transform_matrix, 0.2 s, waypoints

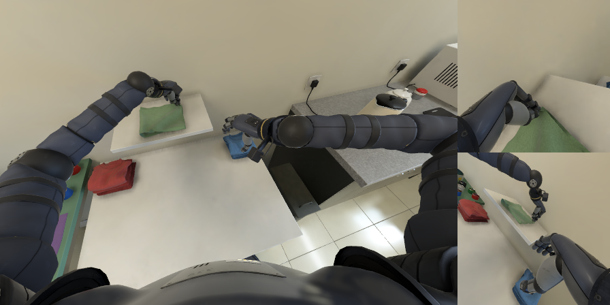R 470 -49 373, 26 22 -94, 72 61 34, 72, tips 15 3 124, 21 91 126, 4 90 125, -12 91 122, -28 92 108. L 726 186 353, 24 -5 -97, -95 20 -24, 0, tips 13 -43 124, 21 -50 126, 4 -49 125, -12 -47 122, -27 -49 109. Base. Camera 124 -5 762, 60 -4 -80, -7 -100 0
right matrix: -0.646 0.717 0.260 0.470 0.763 0.607 0.222 -0.049 0.001 0.342 -0.940 0.373; gripper: 0.072; thumb: 0.015 0.003 0.124; index: 0.021 0.091 0.126; middle: 0.004 0.090 0.125; ring: -0.012 0.091 0.122; little: -0.028 0.092 0.108
left matrix: -0.205 -0.949 0.239 0.726 -0.979 0.200 -0.046 0.186 -0.004 -0.243 -0.970 0.353; gripper: 0.000; thumb: 0.013 -0.043 0.124; index: 0.021 -0.050 0.126; middle: 0.004 -0.049 0.125; ring: -0.012 -0.047 0.122; little: -0.027 -0.049 0.109
base: 0.000 0.000 0.000

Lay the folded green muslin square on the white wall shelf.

right gripper: 0.073; thumb: 0.015 0.002 0.124; index: 0.021 0.090 0.125; ring: -0.012 0.090 0.122; little: -0.028 0.093 0.108
left matrix: -0.175 -0.948 0.265 0.728 -0.984 0.171 -0.040 0.186 -0.007 -0.268 -0.963 0.354; thumb: 0.016 -0.044 0.123; index: 0.021 -0.053 0.126; middle: 0.004 -0.054 0.125; ring: -0.013 -0.053 0.122; little: -0.028 -0.057 0.110
